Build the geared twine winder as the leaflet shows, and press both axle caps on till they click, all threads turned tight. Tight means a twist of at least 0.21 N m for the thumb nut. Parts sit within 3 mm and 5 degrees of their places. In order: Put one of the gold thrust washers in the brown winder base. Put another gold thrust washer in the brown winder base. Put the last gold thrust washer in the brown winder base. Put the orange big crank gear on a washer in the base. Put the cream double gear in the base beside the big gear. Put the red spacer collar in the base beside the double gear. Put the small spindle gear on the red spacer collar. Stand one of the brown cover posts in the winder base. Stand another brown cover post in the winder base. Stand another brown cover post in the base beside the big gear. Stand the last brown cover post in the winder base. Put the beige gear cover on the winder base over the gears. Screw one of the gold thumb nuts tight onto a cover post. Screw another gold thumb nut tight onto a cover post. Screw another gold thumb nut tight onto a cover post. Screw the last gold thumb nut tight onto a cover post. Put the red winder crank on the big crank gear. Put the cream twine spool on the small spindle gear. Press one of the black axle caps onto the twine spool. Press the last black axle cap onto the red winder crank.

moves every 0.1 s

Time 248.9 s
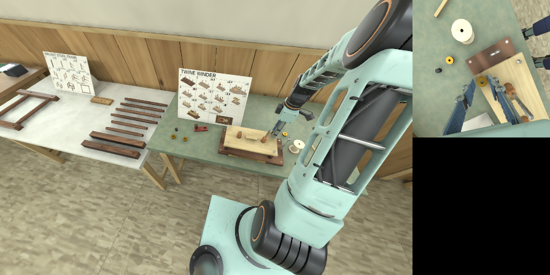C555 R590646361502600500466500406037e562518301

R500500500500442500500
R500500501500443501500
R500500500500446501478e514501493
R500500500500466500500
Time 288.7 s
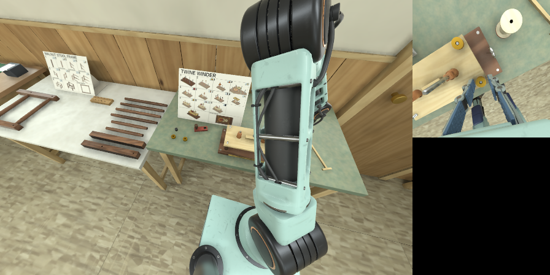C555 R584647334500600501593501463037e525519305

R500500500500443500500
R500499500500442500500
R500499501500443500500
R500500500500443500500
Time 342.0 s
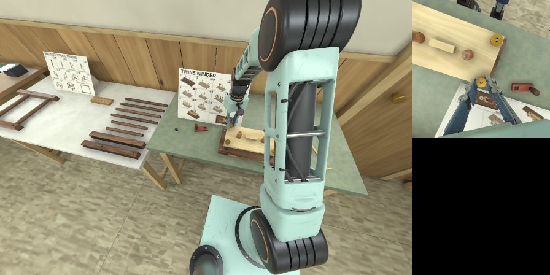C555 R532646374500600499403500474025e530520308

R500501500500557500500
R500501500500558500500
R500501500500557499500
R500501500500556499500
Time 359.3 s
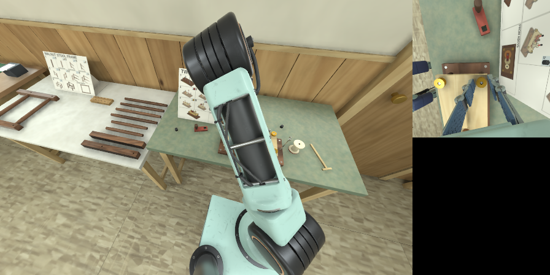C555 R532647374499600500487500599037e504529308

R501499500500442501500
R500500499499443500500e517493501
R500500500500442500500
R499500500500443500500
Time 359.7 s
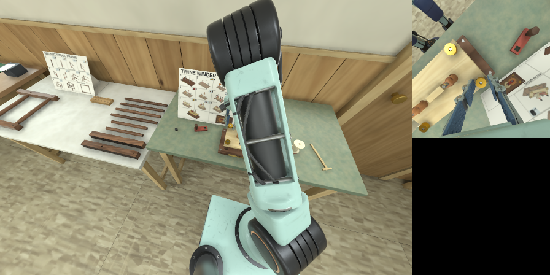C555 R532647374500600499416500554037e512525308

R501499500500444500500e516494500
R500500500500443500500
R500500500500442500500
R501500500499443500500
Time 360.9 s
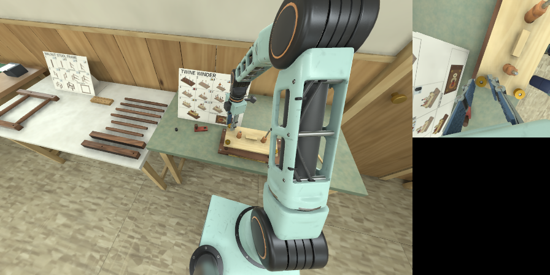C555 R532647374501600501547500411037e536519308

R500500500499442500500e516501501
R500500500499443500500
R500500500500442501500
R501500500500443501500e526503501
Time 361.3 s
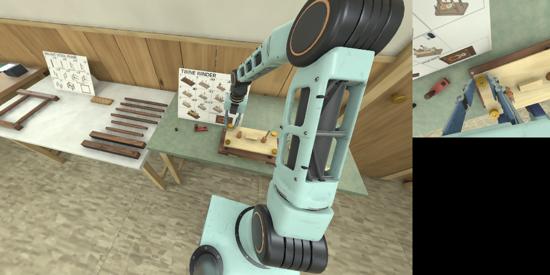C555 R532647374500600501598500479037e544520308

R500500500500447500478e536508503
R499500501500467500500
R501500500500488501500e516504501
R499500500500497501500
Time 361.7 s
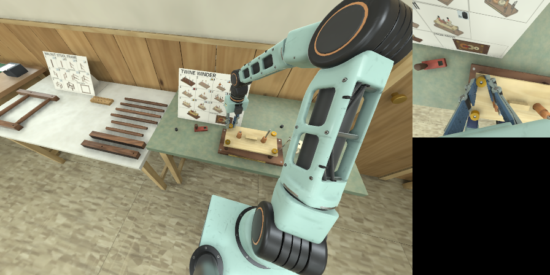C555 R532647374499600501598500521025e555522309

R500500500500500500500
hold
hold
hold
hold
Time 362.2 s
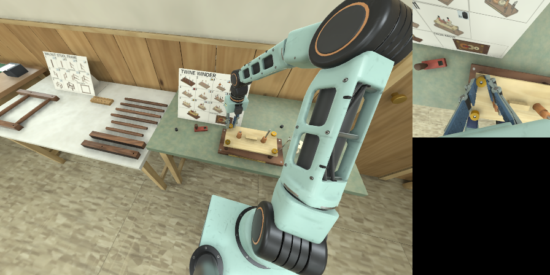C555 R532647374500600501598500521025e555522309

R500500500500524500500e502501500
R500500500500548500500
R500500500500556500500
R500500500500555500500
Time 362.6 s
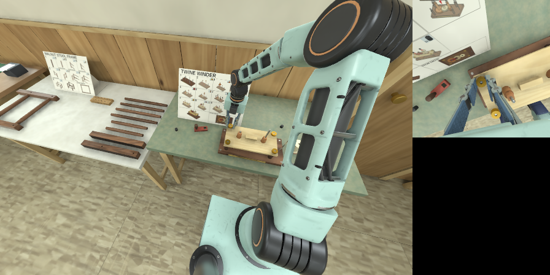C555 R532647374500600501589500455025e552522309

R500500500500555500500
R500500500500556500500
R500500500500556499500
R500500500500556499500
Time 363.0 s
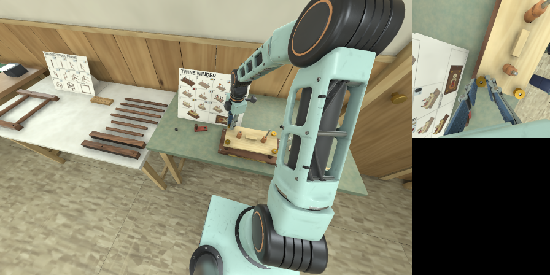C555 R532647374500600500525500403025e545520308

R500500500500556499500
R499500500500556499500
R499500500500556499500
R500500500500556499500
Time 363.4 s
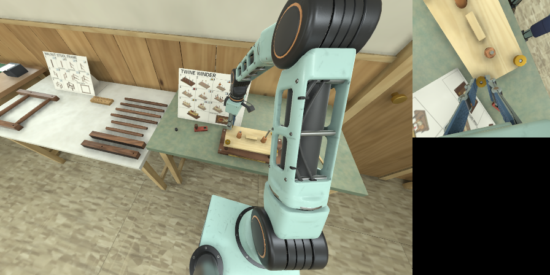C555 R532647374501600499444500417025e537520308

R500500500500556500500e479500499
R500500500500557499500
R499500500500557499500
R499500500500556499500
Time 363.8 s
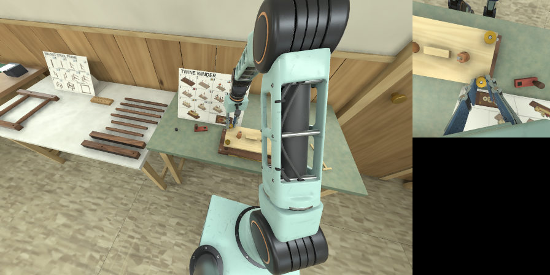C555 R532647374500600499401500488025e529521308

R499500500500556499500
R499500500500557499500
R499500500500557499500
R499500500500557499500
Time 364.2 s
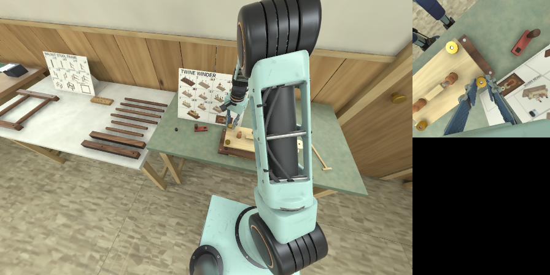C555 R532648374499600499426500568025e522522308

R499500500500556499500
R499500500500556499500
R500500500500556500500
R500500500500556500500
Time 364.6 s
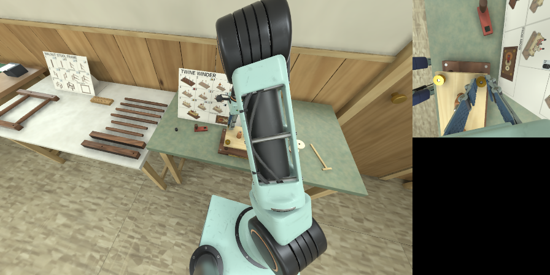C555 R532648374498600500502500600025e515524308

R500500500500556500500e478508499
R499500500500556499500
R499500500500556499500
R500500500500557500500
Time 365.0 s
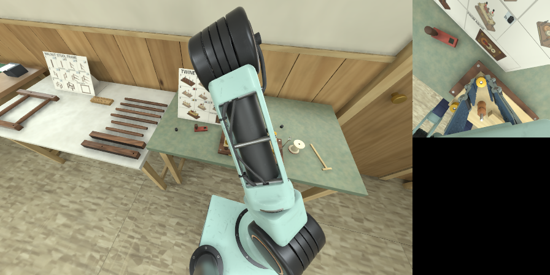C555 R532648374499600501577500563025e506527307

R500500500500556500500
R500500500500556500500e476516500
R500500500500557500500
R500500500500554499500
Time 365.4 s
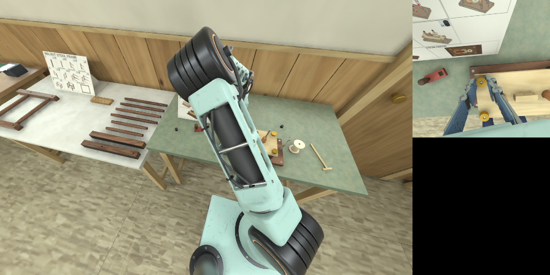C555 R532647374499600501599501485028e497533307

R500500500500534499500
hold
R500501500500502500500
hold
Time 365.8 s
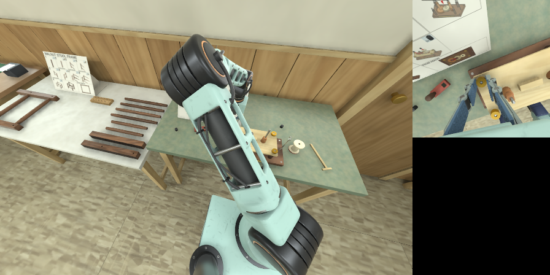C555 R532647375500600502594500466026e494535307

R500501500500500500511
hold
R500500500
hold
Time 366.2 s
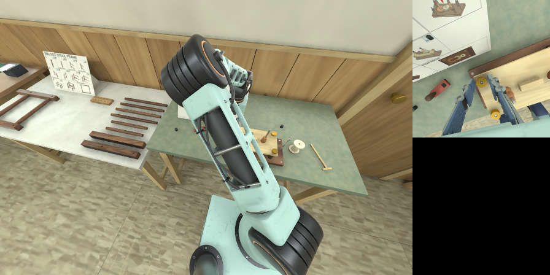C555 R532648374500600501594500466038e494535307

R500498500
R500493500
R500486500
R499482500500499500500
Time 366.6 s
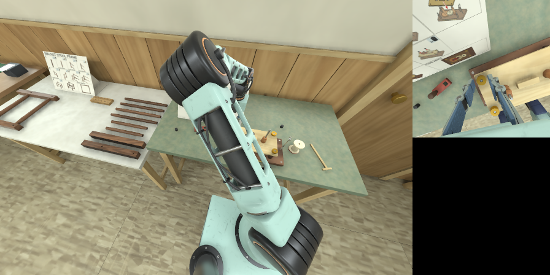C555 R532643374500600502594500466038e494534306

R496482501500497500507
R489488503499486500500
R480494506499473500500
R472501509500461500500e500499499
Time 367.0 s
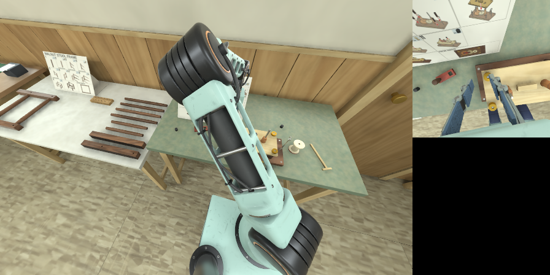C555 R526639376500600501600500495045e494531303

R466505511500453500500e499501501
R463508511500450500500e501503504
R464511511500449500500e502504506
R465514511500448501500e502507508
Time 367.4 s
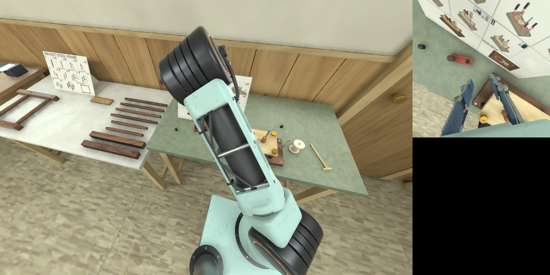C555 R510643381500600500575500566045e494532305

R466517511500449501500
R470520510500451500500
R475521508500454500500
R481522506500461501500
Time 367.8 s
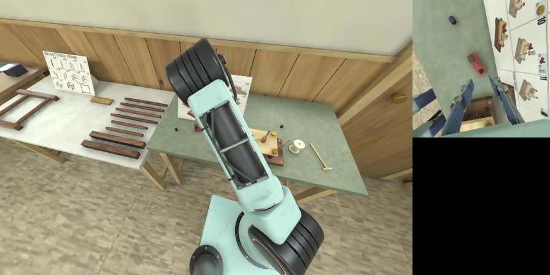C555 R497652385500600499513501599045e495537309

R488519504500471501500
R494516501500483501500
R497512501501493501500
R500508500
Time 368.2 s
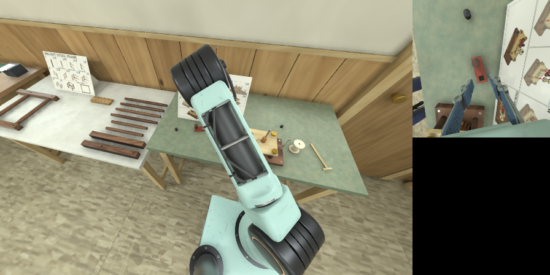C555 R495658386499600499490501600045e496540313

R500504500
R500501500
R500501500
hold
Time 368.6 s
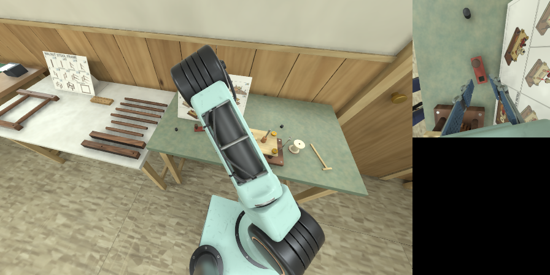C555 R495659386499600499491501600045e496541313

hold
hold
R500504500500501499500
R500509500
R500514500501501500500
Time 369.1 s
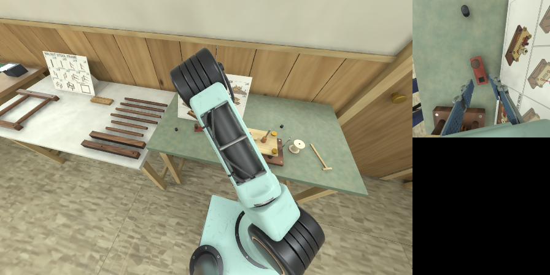C555 R495662386500600500492500600045e495542314

R500516500
R501514499
R500509500
R500504500
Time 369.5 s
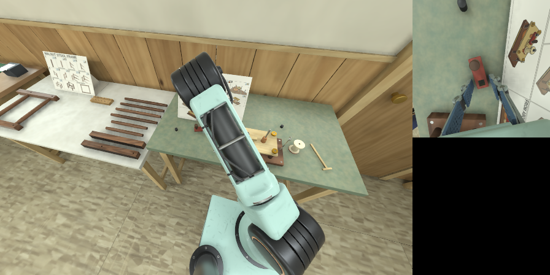C555 R495667386500600500492500600045e495544315

R500502500
hold
hold
R500500500500500500460
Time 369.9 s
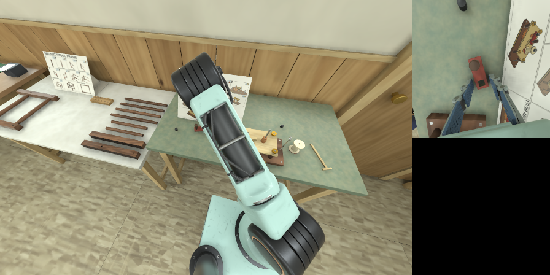C555 R495667386500600500492500600045e495545315

R500500500500500500460
R500500500500500500460
R500500500500500500465
hold
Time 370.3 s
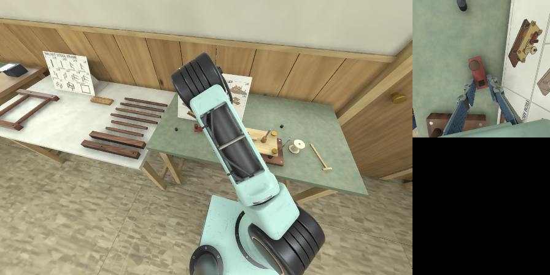C555 R495667386500600500492500600031e495545315

hold
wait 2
R500493500
R501484499500497500500
R505476496500483500500
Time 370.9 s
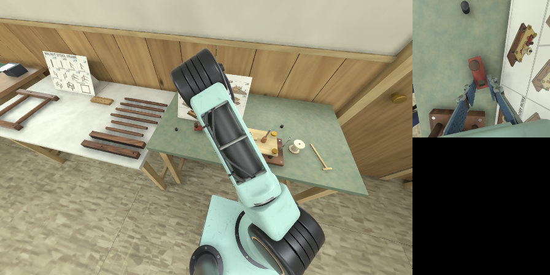C555 R496663385500600501487499599031e495542314

R511471494499467500500
R518468490499456500500
R523468487499451500500e524469487
R526469484500448500500e527469485
